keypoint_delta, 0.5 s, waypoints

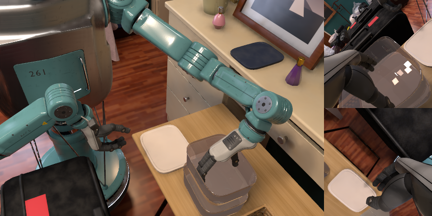R -102 643 557, 81 41 43, -36 91 -20, 26, tips 15 26 125, 21 67 126, 4 67 126. L 165 659 463, 4 100 3, 91 -5 42, 94, tips 12 0 126, 22 -112 121, 4 -107 127. Camera 1493, 1 69 73, 100 -1 0

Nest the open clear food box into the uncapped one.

R500500500502496501499504500t500500500i500501500m500501500 L499508496505500500495500500t501532487i502487493m499485495
